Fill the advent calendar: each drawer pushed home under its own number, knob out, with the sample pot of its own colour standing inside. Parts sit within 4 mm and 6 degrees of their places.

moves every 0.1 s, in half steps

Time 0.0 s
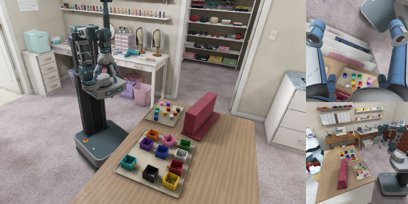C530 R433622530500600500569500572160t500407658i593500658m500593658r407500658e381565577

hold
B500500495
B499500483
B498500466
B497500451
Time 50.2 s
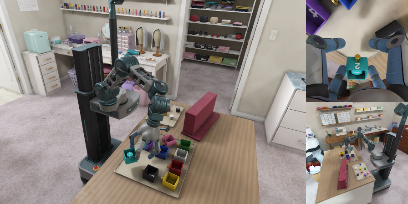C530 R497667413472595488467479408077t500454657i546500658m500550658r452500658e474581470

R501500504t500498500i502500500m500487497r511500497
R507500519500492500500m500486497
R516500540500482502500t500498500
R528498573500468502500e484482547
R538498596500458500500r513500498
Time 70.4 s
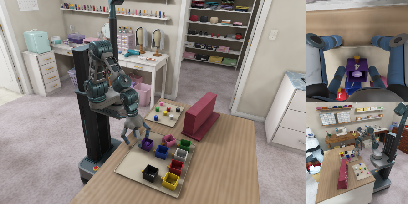C530 R489680448517598492594486532085t500447658i551500658m500551658r449500658e438568491

Rt500505500i496500500m500501500r500500499
Rt500501500i499500500m500499500r502500500
Rt500504499i493500499m500492499r508500499
Rt500507498i487500497m500485497r515500497
Rt500512497i481500495m500479495r521500495
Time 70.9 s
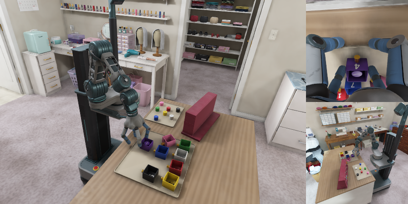C530 R489680448517598492594486532078t500453657i543500657m500550657r450500658e438568491

Rm500480495
Rt500497501i509500502m500497500r503500500
Rm500497500
Rm500496500r504500500
Rm500494500
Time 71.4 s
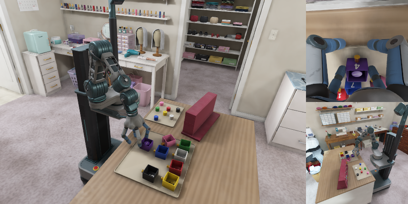C530 R489680448517598492594486532077t500454657i544500657m500550658r450500658e438568491

Rm500493500r506500500
Rm500492500r507500500
R500498500
R500488500497502496500m500491499r508500499
R502476500495502493500r509500498
R500456500m500490498r510500498
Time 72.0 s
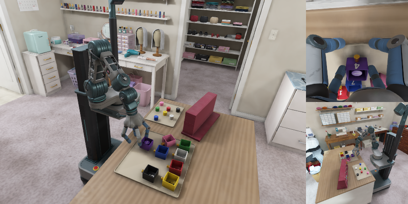C530 R490677448520597490594484532077t500454657i546500657m500550658r450500658e436568493

R500446502499500496500r510500498
R500452500500500498500m500489498r510500498
R500468500r511500498
R500484500m500488497r512500498
hold
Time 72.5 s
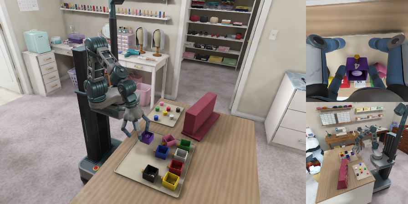C530 R490667448521597489593483532076t500454657i546500657m500549658r451500658e431566497

R500500500m500487497r513500497
Rm500487497
Rm500486497r514500497
Rr514500497
R505500505t500498500i502500500m500488497r513500497
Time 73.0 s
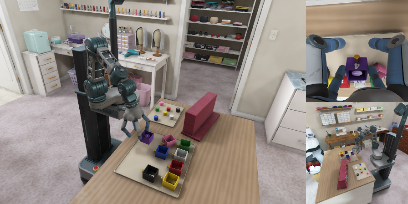C530 R490667448521597489593483532076t500454657i546500657m500549658r451500658e431566497

R514498516
R531494536m500487497
R555492561500502500500m500487497
R574490581500504500500r513500497
R583488589500504500500
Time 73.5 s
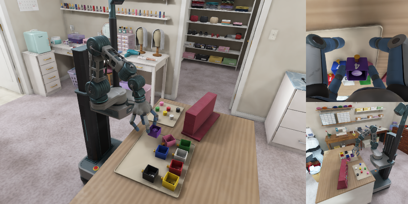C530 R502665463521597488594483530078t500452657i548500657m500549657r451500658e433565499

R585486591500504498500m500486497
R586488593500504498500
R586488595500504498500
R586488595500504500500
R584488593500504500500
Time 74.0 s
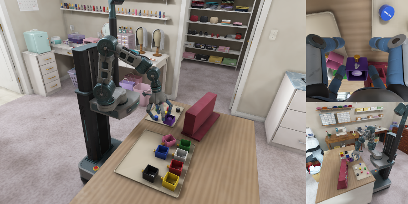C530 R525662487521597487595483526078t500452657i548500657m500549657r451500658e446565499

R586488593500504500500r514500497e571510516
R586488593500504498500
R584488593500504498500m500485497
R586488593
R586488593502504498500
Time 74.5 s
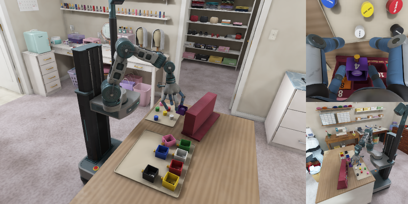C530 R547659512521597486596483522078t500452657i548500657m500549657r451500658e467568505

R584488595
R586488593500504498500
R586488593500504498500
R584488593500504498500
R583488591500504498500m500484497r515500496e588538565
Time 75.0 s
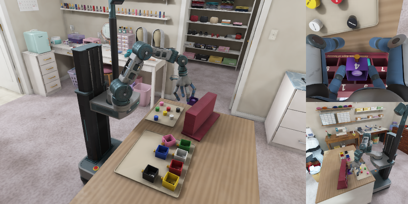C530 R569656537521597486597482518078t500452657i548500657m500549657r451500658e490574518

R581488590
R570490579500502498500
R550492558500502498500
R531496534r515500497
R514498512
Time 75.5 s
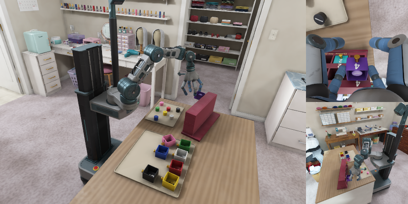C530 R583654553520597485597482516078t500452657i548500657m500549657r451500657e507581532

hold
hold
Rm500483496
hold
R500502500498500498500
R502506498497500496500
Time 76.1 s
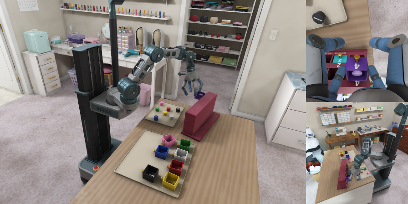C530 R583654553521596485597481516078t500452657i548500657m500549657r451500657e507581533

R506512497495500495500
R507514493493502493500
R507514495r516500497
R507510495497500496500
R507508493m500482496
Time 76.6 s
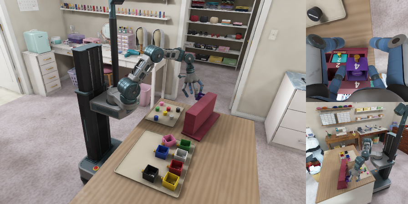C530 R585657551525595481596478516078t500452657i548500657m500549657r451500657e508582534

R507506495m500482497r516500498
R509500495502500502500
R509494493505500505500
R512490488505500507500r518500497
R514490488505500507500
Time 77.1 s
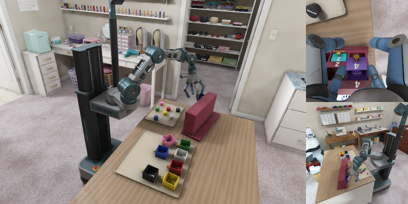C530 R587657550523596483597480516077t500452657i548500657m500548658r450500658e510583533

R520494485m500484496r518500496
R522498483502500502500r518500496
R518500485
R513502490r519500495
hold
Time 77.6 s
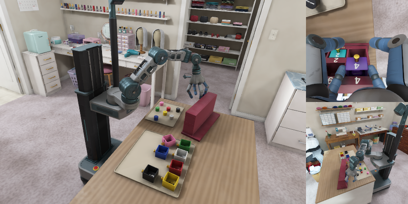C530 R592656546520597485597482516077t500452657i548500657m500548658r451500658e514584532

hold
hold
Rt500496500i504500500m500486496r515500496
Rt500488500i512500500m500495498r506500498
Rm500497498r504500498
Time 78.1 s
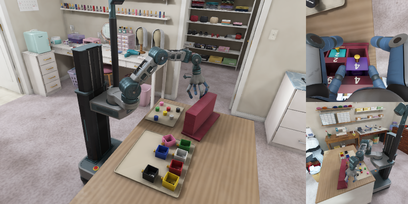C530 R592656546520597485597482516086t500445657i554500657m500550657r451500657e514584532

Rm500499499r502500498
Rm500500499r500500499
Rm500501500r499500500
Rm500502500r497500500
Rm500503500r496500500
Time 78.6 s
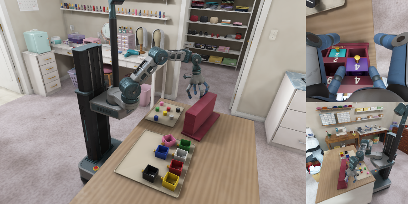C530 R592656546520597485597482516093t500440657i559500657m500553657r448500656e514584532

Rm500504500r495500500
Rm500505501r494500501
Rm500505501r494500501
hold
hold
hold
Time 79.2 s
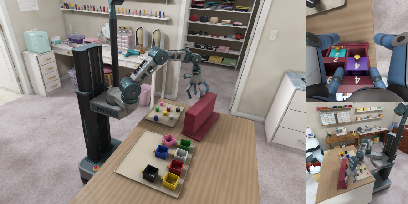C530 R592656546520597485597482516099t500440657i559500657m500559658r441500657e514584532

R491500507m500501500
R480500517
R476506530498496498500
R477514541495494495500
R489524552493490493500
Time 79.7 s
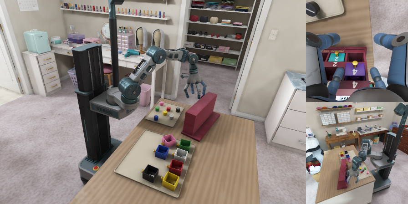C530 R588657550522596484597481517100t500440657i559500657m500559658r441500657e511583534

R499528553493488491500
R511524533495488493500
R517514510
R525510490500498498500e512516498
R530510482
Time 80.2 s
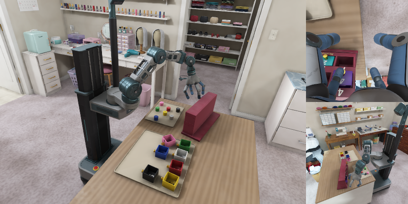C530 R591663558529594482594476526100t500440657i559500657m500559658r441500657e512586538

R526506480
R518504487
R509502493
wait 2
Rr496500500
hold
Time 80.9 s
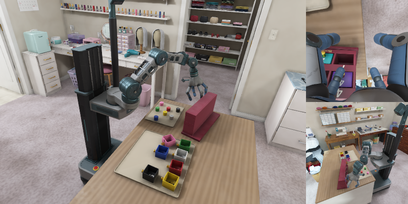C530 R595664555529594482594476525100t500440657i559500657m500559658r443500657e515587538

R492500499t500512500i488500500m500488500r512500500
R474498500502498502500
R446500487503498504500t500512500i488500500m500488500
R425502466505498507500t500512500i488500500m500488500r512500500
R410506448506498511500t500512500i488500500m500488500r512500500
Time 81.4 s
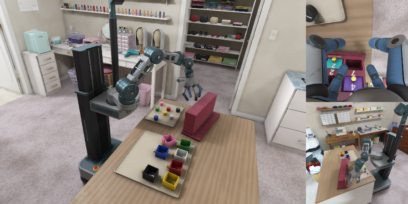C530 R585664552527595484594478526073t500454657i547500658m500546658r455500657e507583532

R405508439506498511500t500511500i488500500m500488500
R403508439508498511500t500503500i495500499m500494499r505500499
R402508437508500513500t500503500i496500500m500496500r503500500
R404508437508500513500t500503499i495500498m500494498r505500498
R404510437506498513500t500508497i488500496m500488496r512500496e429480453
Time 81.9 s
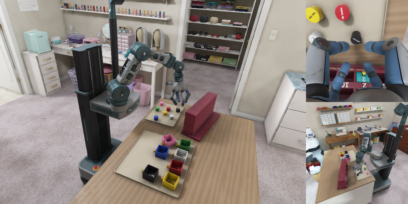C530 R558667535517598490595486526049t500466657i534500657m500534657r467500656e488575517

R402510437506498513500t500502500i498500500m500497500r502500500e425480456
R402508437508500513500t500504499i494500498m500494498r506500498e425480458
R405508439508500513500t500496502i505500503m500506503r494500503
R404510437508498513500t500497501i504500502m500505502
R407510438508498513500m500506502
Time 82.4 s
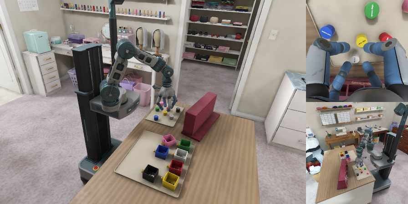C530 R532669518507600497596494527047t500466657i533500657m500532657r468500657e468569506

R411508440506498513500
R424506450506498511500
R447504465503500508500
R471504480
R489502493500500502500
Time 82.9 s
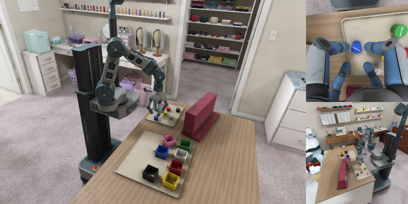C530 R517671509501600500596499528050t500466657i534500657m500534658r466500658e456567502

R498500498500500502500
hold
hold
R500516500t500505500i495500500m500495500r505500500
R500532500t500510500
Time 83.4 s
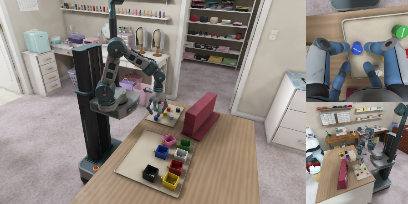C530 R517672508500600500596500528048t500466657i533500657m500534658r467500658e457567502

R500534500500502502500t500506500i495500500m500495500r505500500
R500526500t500504500i495500500m500495500r505500500
R500514500t500502500i495500500m500495500r505500500
Ri497500499m500497499r503500499
R500500500t500506498i493500497m500493497r507500497
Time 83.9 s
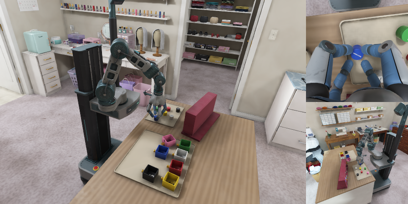C530 R517678508499600500596501527032t500475657i526500657m500526657r474500657e461568502

Rt500501500i497500499m500497499r503500499
Rt500503499i494500498m500493498r507500498
Rt500502502i499500502m500499502r501500502
Rt500503501i499500502m500499502r502500502
Rt500503501i499500502m500499502r501500502
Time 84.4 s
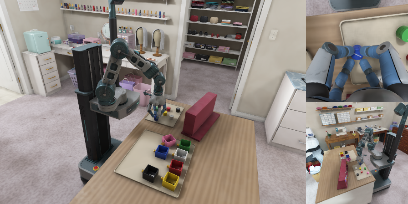C530 R517678508499600500596500527023t500479658i521500657m500522657r479500657e461568502

Rt500505500i496500501m500496501r504500501
Rt500505500i495500500m500495500r505500500
Rt500506500i494500500m500494500r506500500
Rt500506499i494500499m500494499r506500499
Rt500506499i494500499m500494499r506500499
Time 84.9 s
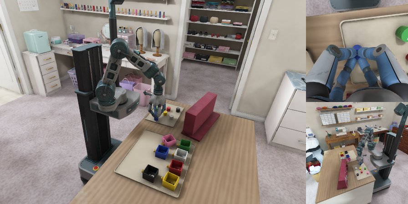C530 R517677508499600500596501527010t500486658i515500658m500515658r486500658e460568502

Rt500501500i494500500m500494500r506500500
Rt500502499i497500499m500498499r502500499
Rt500505497i493500496m500493496r507500496
Rt500506497i491500495m500492495r508500495
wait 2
R501490496
